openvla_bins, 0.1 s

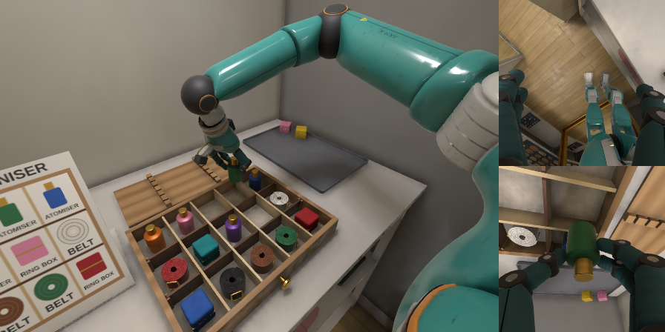R -40 0 610, 22 56 80, -82 -34 46, 33, tips 0 -25 145, 12 24 146, -12 25 146. L -165 307 27, 1 81 58, 7 -58 81, 126, tips 0 75 145, 12 -74 147, -12 -74 147. Base. Camera 1323, -2 -81 -58

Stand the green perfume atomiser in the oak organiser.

127 134 131 128 129 129 35 128 128 128 128 128 128 128 128 128 128 128 128 128 128 128 255 128 128 128 128 128 128 128 128 128 128 128 128
